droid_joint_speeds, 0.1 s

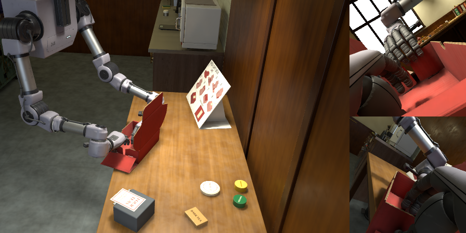R joints 4 6 86 74 -87 -84, 398 -97 844, -2 52 -85, 12 85 52, 34, tips 15 22 124, 23 71 126, 5 70 126, -13 70 122, -33 71 109. L joints 25 -4 50 67 -87 -103, 452 8 813, -8 -56 -83, 4 83 -56, 49, tips 16 -17 124, 24 -81 125, 5 -80 126, -14 -81 121, -35 -81 109. Torso joints 561. Base. Camera 1014 -1306 1763, -24 84 -49, 95 30 5

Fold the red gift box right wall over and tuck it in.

[-0.01, 0.24, -0.25, 0.85, 0.17, -0.46, 0.67, 0.005, 0.045, -0.010, -0.001, -0.018, -0.005, 0.000, 0.000, 0.000, 0.000, 0.000, 0.000, 0.000, 0.000, 0.000, 0.00, 0.00, 0.00, 0.00, 0.00, 0.00, 0.41, 0.000, 0.000, 0.000, 0.000, 0.000, 0.000, 0.000, 0.000, 0.000, 0.000, 0.000, 0.000, 0.000, 0.000, 0.000, 0.000, 0.000, 0.000, 0.00]
